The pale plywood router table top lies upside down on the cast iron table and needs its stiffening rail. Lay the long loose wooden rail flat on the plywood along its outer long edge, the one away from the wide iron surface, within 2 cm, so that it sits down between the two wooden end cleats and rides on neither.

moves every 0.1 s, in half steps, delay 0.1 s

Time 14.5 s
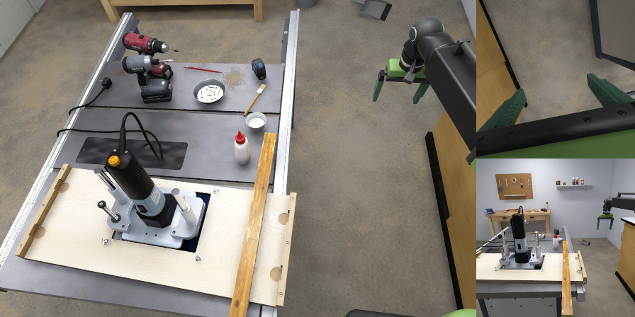C556 R600712433500600507402499518110e603645403

hold
R487500491502500504500
R468498475505500512500
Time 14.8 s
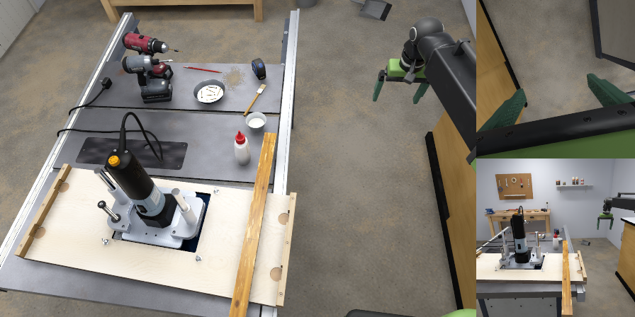C556 R600712433499600507402498518110e603645403

R439494455510502525500
R414488437511502537500
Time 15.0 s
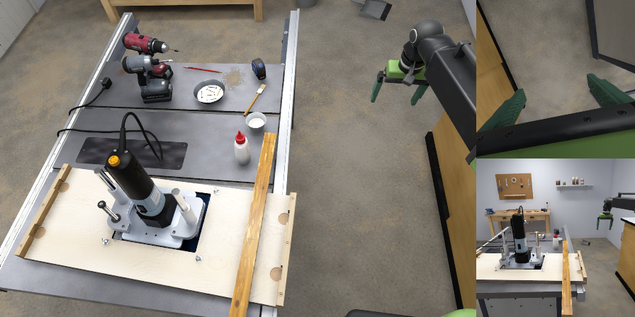C556 R596712430494599509402493518110e602645399

R392480420510502547500
R377470406506502553500
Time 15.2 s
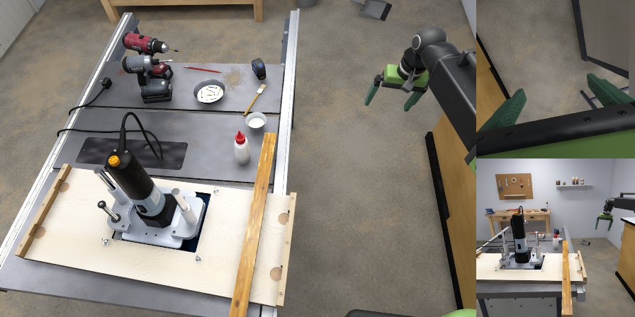C556 R588711424482598513404480518110e602645390

R367462398500500556500
R364454393494500556500
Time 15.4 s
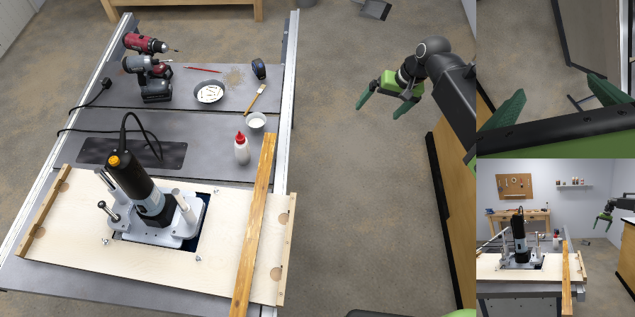C556 R577708416468594514408466518110e602645381

R364452391486498553500
R364450387478496548500
